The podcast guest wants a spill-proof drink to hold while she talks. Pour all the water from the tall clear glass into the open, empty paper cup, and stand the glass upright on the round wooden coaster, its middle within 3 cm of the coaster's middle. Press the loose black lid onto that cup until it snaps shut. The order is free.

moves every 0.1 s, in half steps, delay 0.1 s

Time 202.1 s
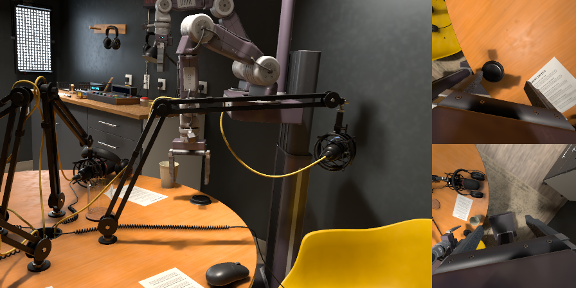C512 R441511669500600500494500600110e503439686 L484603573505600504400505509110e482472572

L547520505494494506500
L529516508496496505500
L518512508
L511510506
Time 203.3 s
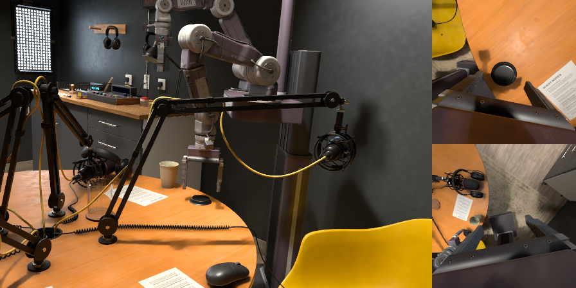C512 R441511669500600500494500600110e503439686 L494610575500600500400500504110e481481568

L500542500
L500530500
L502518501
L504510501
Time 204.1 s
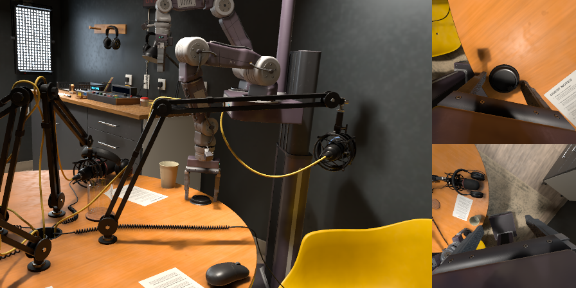C512 R441511669500600500494500600110e503439686 L494618574500600500400500504092e479491566

hold
hold
L502502501
hold
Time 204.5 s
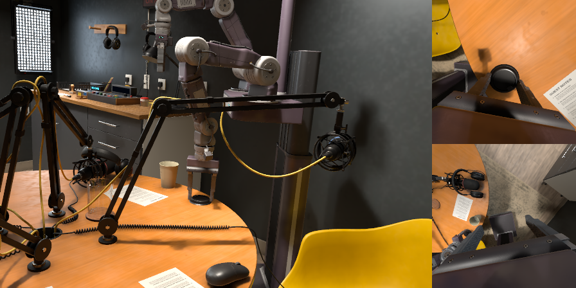C512 R441511669500600500494500600110e503439686 L494618574500600500400500504068e479490566

hold
L502502501500500500496
hold
hold
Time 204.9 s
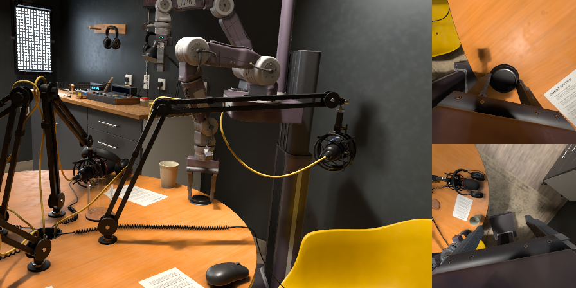C512 R441511669500600500494500600110e503439686 L494618574500600500400500505067e479490566

L498480506
L494456513
L480432527
L467420542
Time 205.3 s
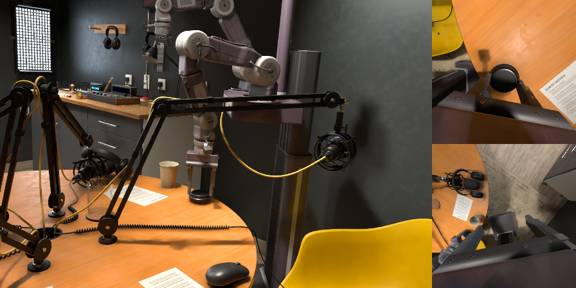C512 R441511669500600500494500600110e503439686 L493612576500600500400500504067e479485568

L458420555
L451428564
L445438570
L437448574
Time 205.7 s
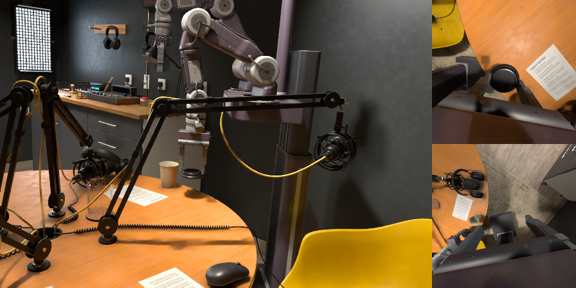C512 R441511669500600500494500600110e503439686 L483595588500600499400500505067e480467585

L434462577
L433474579
L440490572
L447502564
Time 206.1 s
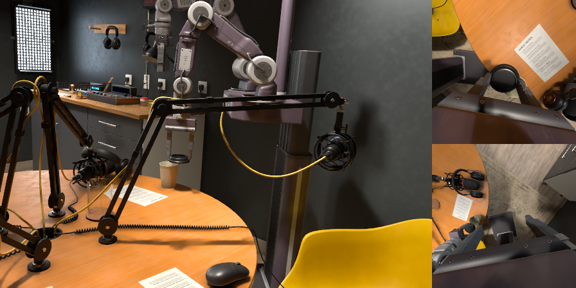C512 R441511669500600500494500600110e503439686 L469588603500600499400500505067e484459602

L461510548
L475510531
L487510519
L493506508
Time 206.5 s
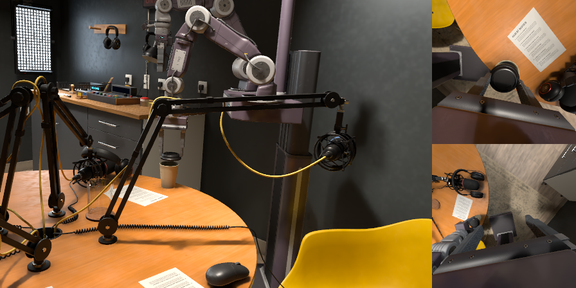C512 R441511670500600500494500600110e503439686 L461589612500600500400500504067e482462609

L499504504
L499504502
hold
hold
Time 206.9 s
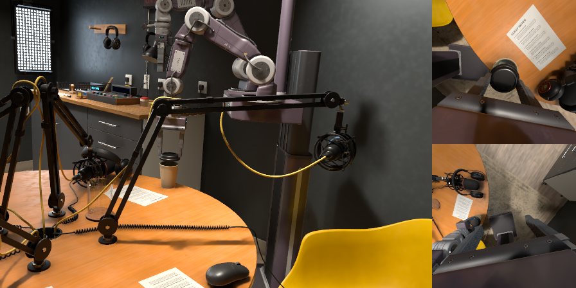C512 R441511669500600500494500600110e503439686 L461590613500600500400500504067e482463610

hold
L501508490
L503514480500498500500
L500520481
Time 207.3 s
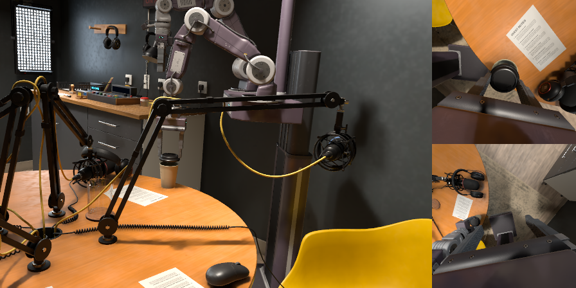C512 R441511670500600500494500600110e503439686 L461591612500600500400500505067e481463610

L500520487
L502518494
L503514499
L502512501
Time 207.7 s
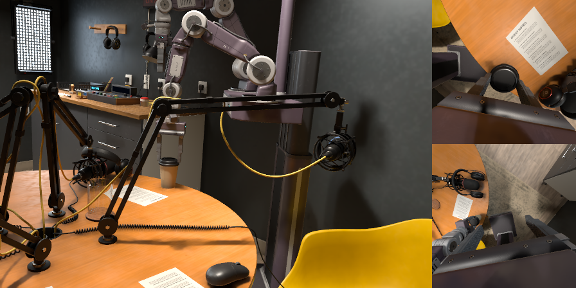C512 R441511669500600500494500600110e503439686 L460594609500600500400500504067e479466608

L502510501
L502512501
L502514501
hold
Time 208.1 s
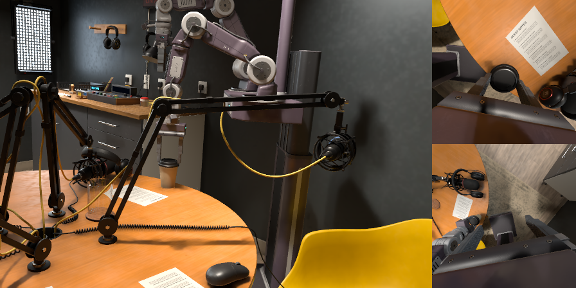C512 R442511669500600500494500600110e503439686 L460595610499600500400499504067e479467608

hold
L502508501500500500540
L502502501501500498540
L502502501501500498540
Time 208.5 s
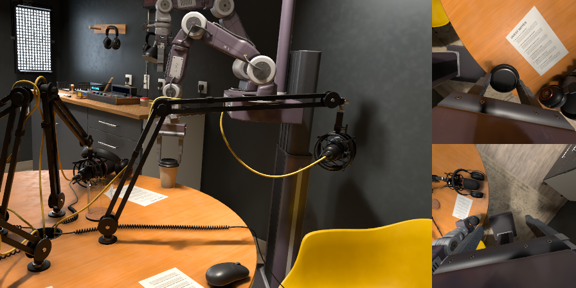C512 R441511669500600500494500600110e502439686 L460595610500600500400500504081e479467608

L502498501500500500514
hold
hold
hold
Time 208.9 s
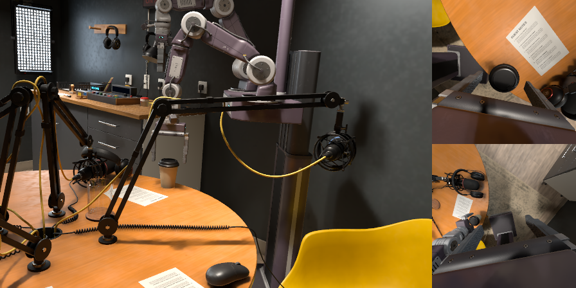C512 R441511669500600500494500600110e503439686 L460595610500600500400500504110e479467608

hold
hold
L503482499
L502460501
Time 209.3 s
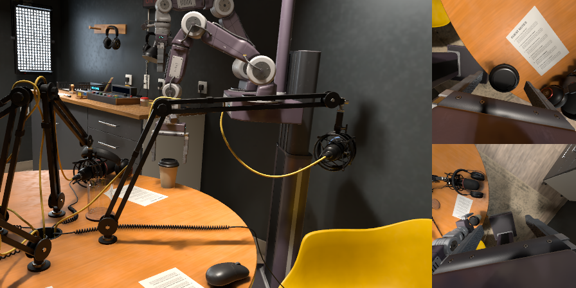C512 R441511669500600500494500600110e503439686 L460594610500600500400500504110e479467608

L502440501
L502428501
L502422501
L502424501
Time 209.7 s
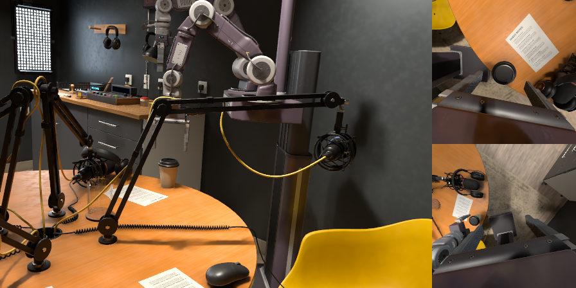C512 R441511669500600500494500600110e503439686 L460581610500600500400500504110e485457607

L502436501
L503452499
L502474501
L502492501
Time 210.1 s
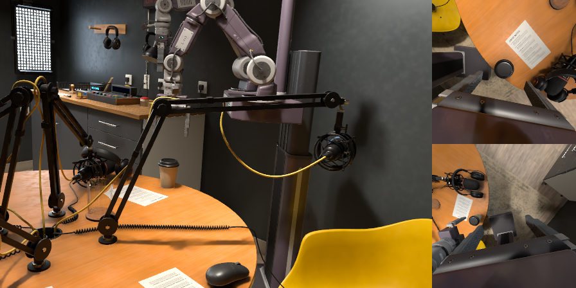C512 R441511669500600500494500600110e503439686 L460568610500600500400500504110e494448606

hold
hold
hold
hold
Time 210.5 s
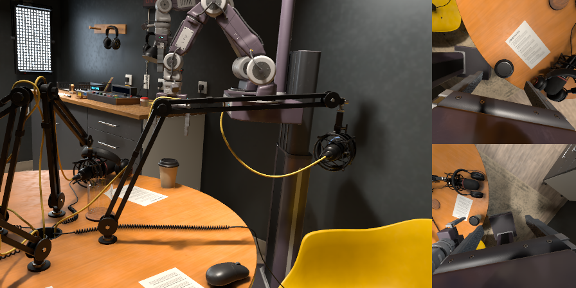C512 R441511669500600500494500600110e503439686 L460567610500600500400500504110e495447606

L503502499
hold
hold
hold
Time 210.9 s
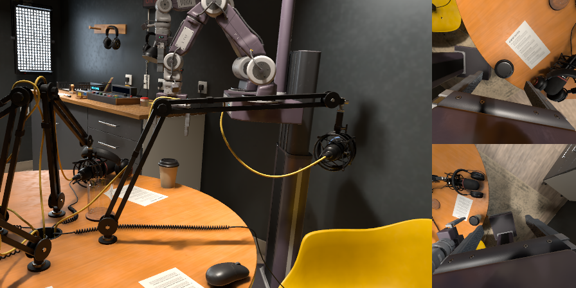C512 R441511669500600500494500600110e503439686 L460567610500600500400500504110e495447606

hold
hold
hold
hold
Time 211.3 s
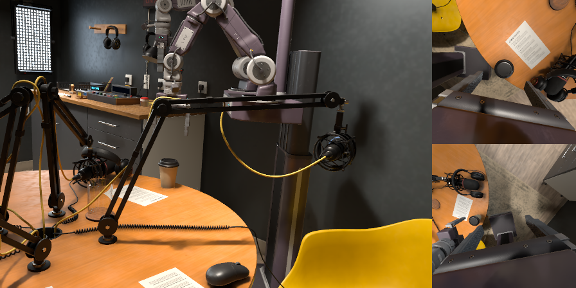C512 R441511669500600500494500600110e503439686 L460567610500600500400500504110e495447606

hold
hold
hold
hold
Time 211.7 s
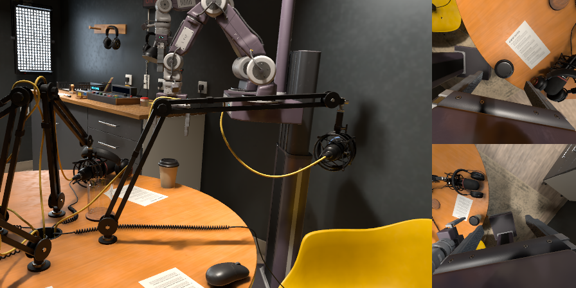C512 R441511669500600500494500600110e503439686 L460567610500600500400500504110e495447606

hold
hold
hold
hold
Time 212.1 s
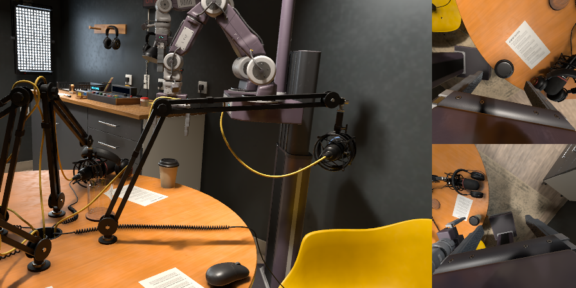C512 R441511669500600500494500600110e503439686 L460567610500600500400500504110e495447606

done
